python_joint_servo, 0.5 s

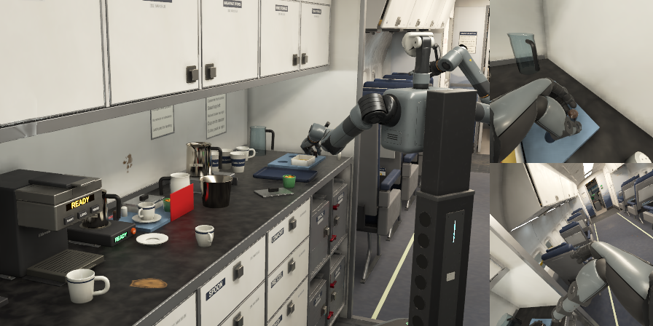R joints -8 71 74 143 -103 95 -66, 372 -298 462, 81 43 -40, 46 -89 -2, 96, tips 17 -13 122, 29 106 123, 6 107 125, -18 107 121. L joints 51 9 -40 54 21 -38 78, 778 -38 40, 19 -61 -77, -96 -29 -1, 28, tips 17 -25 124, 26 -69 125, 6 -69 124, -13 -42 60. Torso joints 729. Base. Camera -1722 1887 664, 84 -50 -21, -51 -86 0
right.servo_j([-0.147, 1.232, 1.294, 2.500, -1.805, 1.661, -1.157])
right.gripper.move(0.096)
right.move_thumb(0.017, -0.013, 0.122)
right.move_index(0.029, 0.106, 0.123)
right.move_middle(0.006, 0.107, 0.125)
right.move_ring(-0.018, 0.107, 0.121)
left.servo_j([0.892, 0.163, -0.701, 0.940, 0.365, -0.667, 1.361])
left.gripper.move(0.028)
left.move_thumb(0.017, -0.025, 0.124)
left.move_index(0.026, -0.069, 0.125)
left.move_middle(0.006, -0.069, 0.124)
left.move_ring(-0.013, -0.042, 0.060)
torso.move(0.729)
base.move(0.000, 0.000, 0.000)

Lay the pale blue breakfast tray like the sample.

right.servo_j([-0.147, 1.229, 1.295, 2.500, -1.804, 1.661, -1.159])
left.servo_j([0.897, 0.229, -0.736, 1.157, 0.413, -0.842, 1.355])
left.gripper.move(0.030)
left.move_thumb(0.017, -0.024, 0.124)
left.move_index(0.025, -0.071, 0.125)
left.move_middle(0.006, -0.070, 0.124)
left.move_ring(-0.013, -0.040, 0.066)
